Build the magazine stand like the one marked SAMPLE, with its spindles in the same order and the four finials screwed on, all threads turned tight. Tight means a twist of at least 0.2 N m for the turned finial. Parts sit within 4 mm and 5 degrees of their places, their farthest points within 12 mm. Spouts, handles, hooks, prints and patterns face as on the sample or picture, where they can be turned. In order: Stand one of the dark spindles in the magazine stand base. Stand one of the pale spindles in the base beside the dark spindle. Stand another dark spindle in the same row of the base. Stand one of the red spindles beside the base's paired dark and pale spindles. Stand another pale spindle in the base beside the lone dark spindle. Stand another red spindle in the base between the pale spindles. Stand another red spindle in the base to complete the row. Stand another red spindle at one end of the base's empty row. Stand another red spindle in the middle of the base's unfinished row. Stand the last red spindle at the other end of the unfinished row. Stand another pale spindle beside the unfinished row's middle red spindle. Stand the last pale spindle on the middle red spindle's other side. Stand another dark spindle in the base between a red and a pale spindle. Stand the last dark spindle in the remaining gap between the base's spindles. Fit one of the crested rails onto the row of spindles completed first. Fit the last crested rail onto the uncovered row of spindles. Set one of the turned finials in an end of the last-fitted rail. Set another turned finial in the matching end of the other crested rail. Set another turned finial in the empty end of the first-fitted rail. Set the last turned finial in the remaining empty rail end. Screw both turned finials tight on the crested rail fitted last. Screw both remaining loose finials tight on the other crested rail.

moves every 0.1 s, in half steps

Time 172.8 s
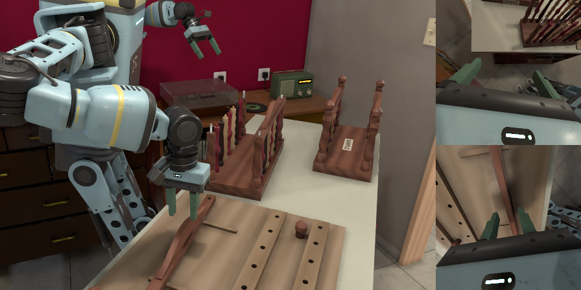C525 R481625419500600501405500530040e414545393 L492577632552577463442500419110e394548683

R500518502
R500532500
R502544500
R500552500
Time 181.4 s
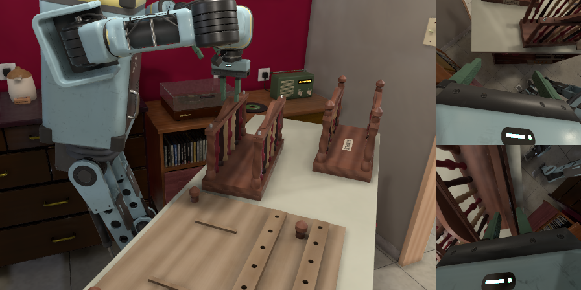C525 R509591527500600501405500532032e498524452 L492577632552577463442500419110e394548683

R489464419500516500518
R491482400500520500500
R495500391500522500500
R505516389498522502500e444512410
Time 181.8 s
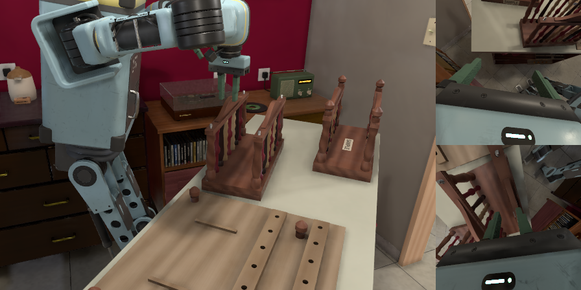C525 R507586510500600501410499543032e489523432 L492577632552577463442500419110e394548683

R514520391498522502500
R522520393500522500500
R525526397498522500500
R513534405498522500500
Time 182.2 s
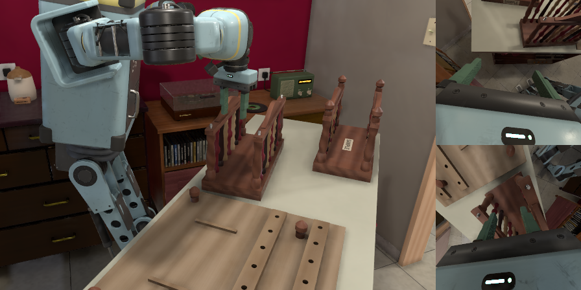C525 R511591484500600501419499559050e476528416 L492577632552577463442500419110e394548683

R493544420498520500500
R464558438500520500500
R442570457500522500500
R428578470500522500500e452528467
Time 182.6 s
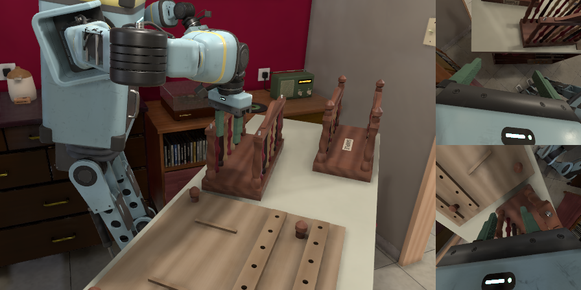C525 R505603471499600501430499571050e465535406 L492577632552577463442500419110e394548683

R426580481498522500500
R426580487498522500500
R431582492500520500500
R446576495500514500500
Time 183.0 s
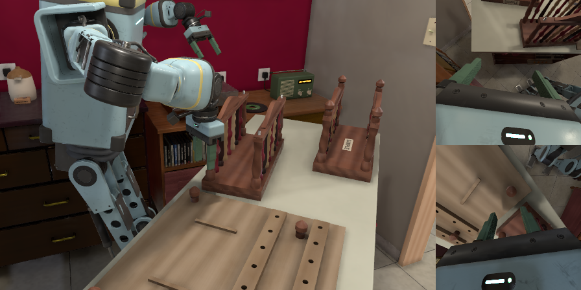C525 R489620468500600501442499582050e457541402 L492577632552577463442500419110e394548683

R463566498500508500500
R482548500
R494532499
R500516500
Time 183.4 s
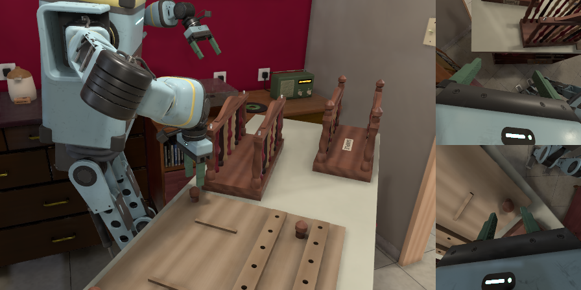C525 R484631467500600501445499584050e457546402 L492577632552577463442500419110e394548683

hold
hold
hold
R500508500
R500520500e511502506
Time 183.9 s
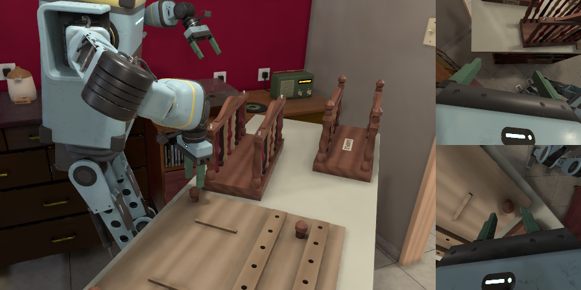C525 R484631467500600501445499584050e458546402 L492577632552577463442500419110e394548683

R500538500e519508510
R502548500
R500542500
R500530500
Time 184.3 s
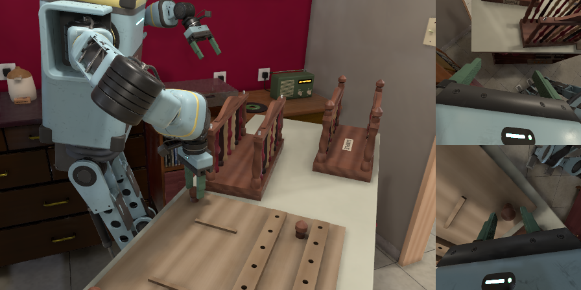C525 R484640467499600501445499584050e461548404 L492577632552577463442500419110e394549683

R500514500
hold
hold
R498500500500500500460
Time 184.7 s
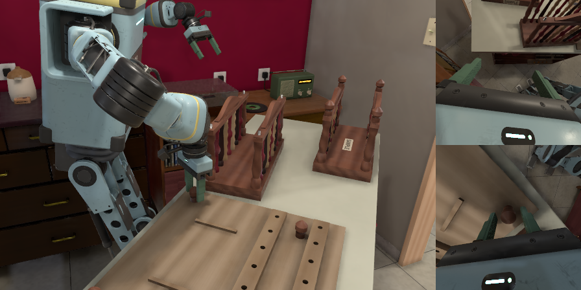C525 R484642467499600501445499584050e461549404 L492577632552577463442500419110e394549683

R500500500500500500460
R500500500500500500460
R500500500500500500471
hold
hold
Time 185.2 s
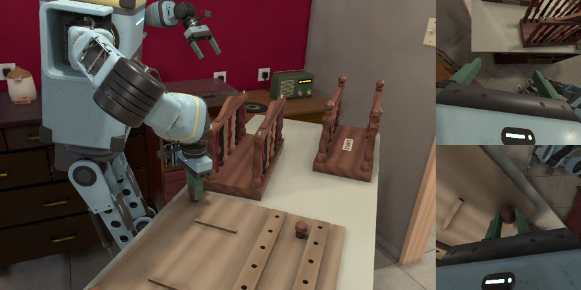C525 R484642467500600501445499584028e461549404 L492577632552577463442500419110e394549683

R500490500
R500478500
R502460500
R500442500
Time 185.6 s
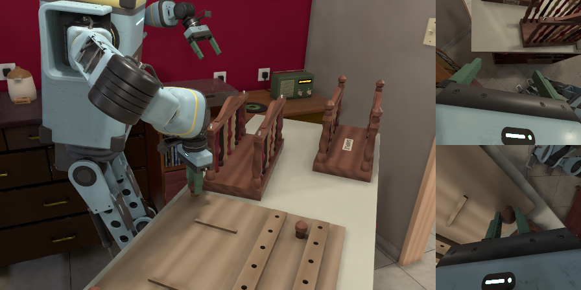C525 R484636467500600501445499584028e460548403 L492577632552577463442500419110e394549683

R500420500
R500404500498500500500e474466485
R500396500e477464488
R500394500e478468490
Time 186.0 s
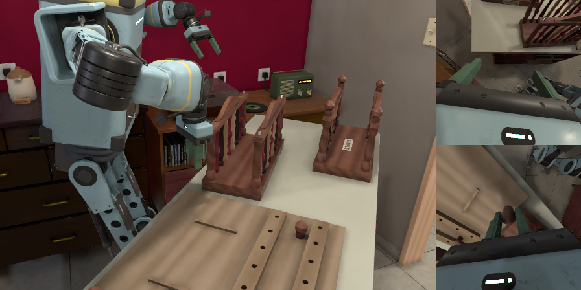C525 R484618467500600500445500584028e454541400 L492577632552577463442500419110e394548683

R500398500e480474490
R500400500e484474493
R500414500
R500430502
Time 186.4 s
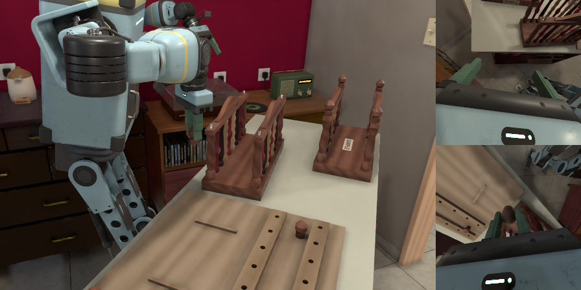C525 R484596467500600500445500583028e450536398 L492577632552577463442500419110e394548683

R500452502
R500470500
hold
R502496500502500500500
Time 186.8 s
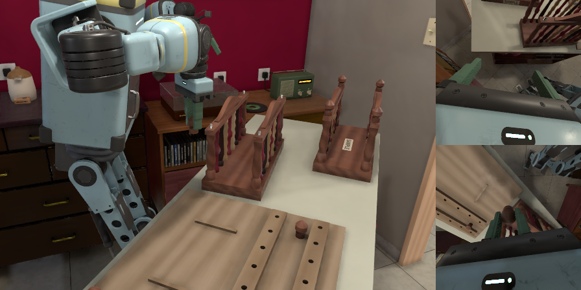C525 R484590467500600500445500583028e450534398 L492577632552577463442500419110e394548683

hold
R500500500
B500500501
B500499510
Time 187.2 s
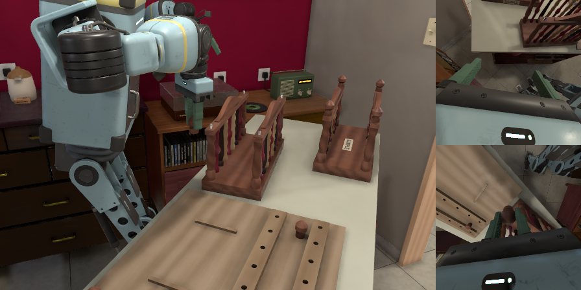C525 R484590467500600500445500583028e450534398 L492577632552577463442500419110e394548683

B501497525
B502494543
B503493556
B503492564
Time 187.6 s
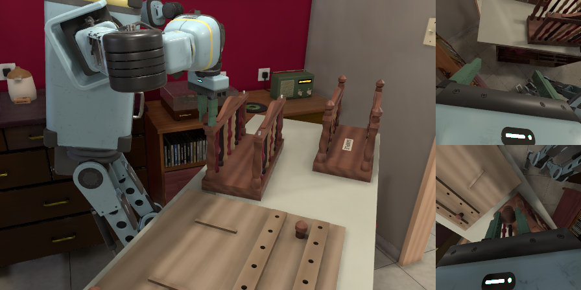C525 R494590475500600501434500575028e466534401 L480577640556577470453500412110e378548678

B503492565
B503493560
B503494548
B502496533
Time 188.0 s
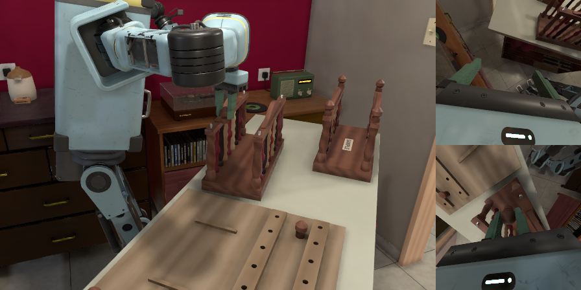C525 R504590486500600500423500564028e491534410 L465577646560577479467500405110e356548667

B500498515
hold
hold
hold
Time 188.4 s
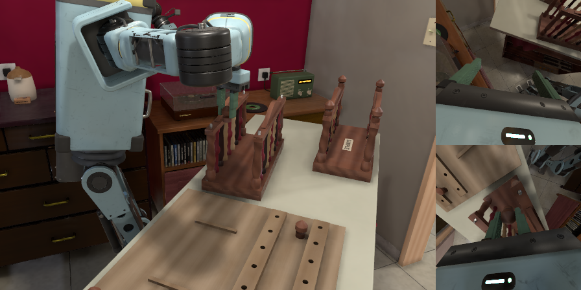C525 R506590488500600500422500562028e494534412 L462577647561577481470500405110e353548665

hold
R502490500
R500478502
R502462512
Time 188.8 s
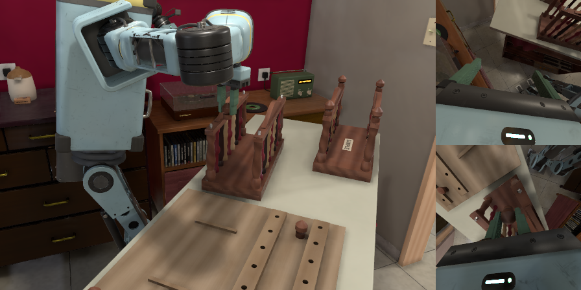C525 R506588488500600501422500562028e494534412 L462577647561577480470500405110e353548665

R505448525
R511446553
R516450578
R520462596e566448590
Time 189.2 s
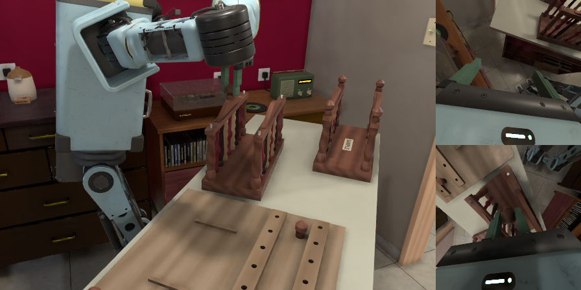C525 R509576500500600500422500562028e504527422 L462577647561577481470500405110e353548665

R519474602
R520484604
R520490604
R522492606
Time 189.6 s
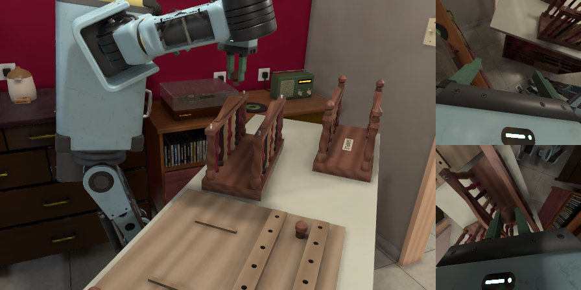C525 R513573523500600500422500562028e516519444 L462577647561577481470500405110e353548665

R520492606e530480604
R520492606e522480604
R522492604
R522498604
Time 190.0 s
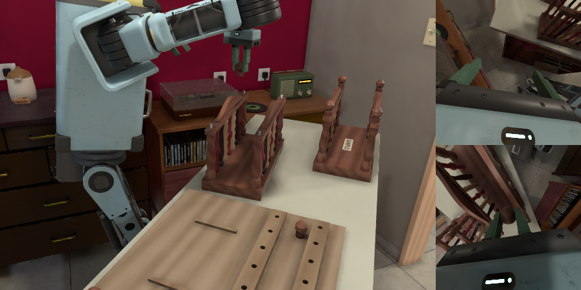C525 R518571545499600500422500562028e521515466 L462577647561577481470500405110e353548665

R522504604
R521516600
R520526594
R516538574
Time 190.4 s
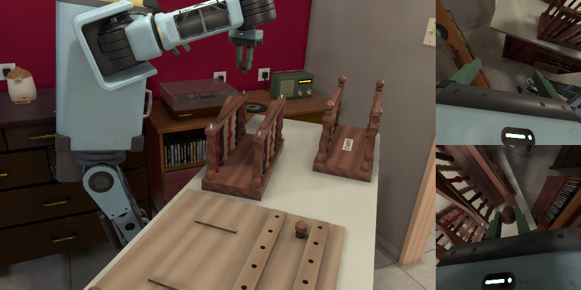C525 R522574564499600500422500562028e521517488 L462577647561577481470500405110e353548665

R513544550
R509538525
R504526509500500500500
R500516502
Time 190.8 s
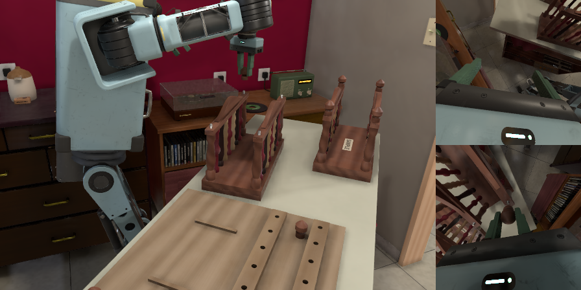C525 R523582572499600500422499562028e521522495 L462577647561577481470500405110e353548665

hold
R502502498
hold
hold
